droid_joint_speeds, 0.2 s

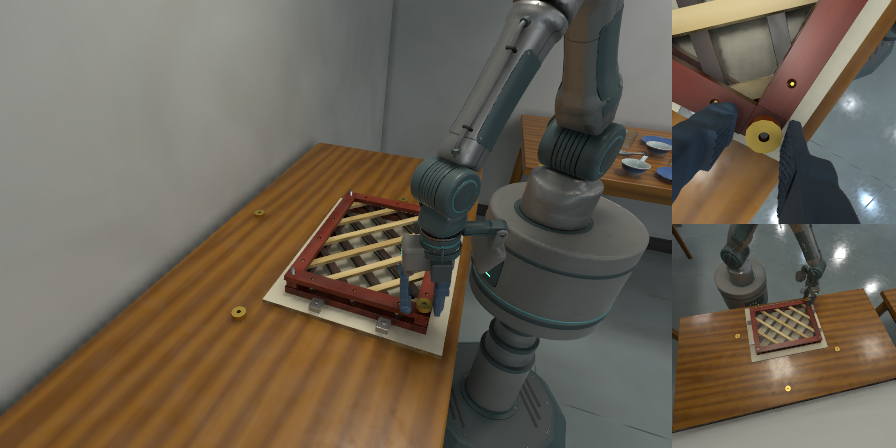R joints -35 28 120 5 37 -51, 384 267 74, -10 0 -100, -99 13 10, 41. Torso joints 202. Base. Camera 585 742 576, -3 -83 -56, -100 3 2

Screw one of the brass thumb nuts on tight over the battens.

[-0.02, 0.01, 0.00, -0.26, 0.07, -1.72, 0.55, 0.000, 0.000, 0.000, 0.00]
